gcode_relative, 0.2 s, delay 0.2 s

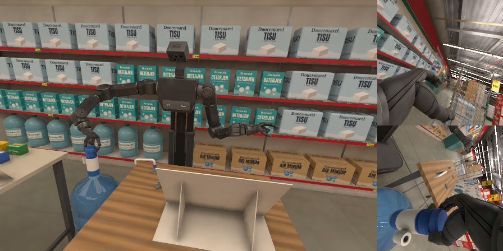R 530 -365 135, 45 2 -90, -10 99 -3, 47, tips 11 9 104, 19 69 105, 4 70 104, -9 35 47, -18 35 43. L 304 603 271, 52 84 -17, 70 -53 -47, 60, tips 13 -3 105, 20 -76 105, 6 -76 106, -8 -34 55, -17 -32 50. Base. Camera 1291 302 574, -94 -16 -30, -19 98 5

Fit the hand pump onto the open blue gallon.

T1 G91 G1 X0.7 Y0.2 Z5.2 A0.0 B0.0 C0.0 S32.9
T2 G91 G1 X1.2 Y-0.4 Z-0.1 A0.0 B0.0 C0.0 S60.1
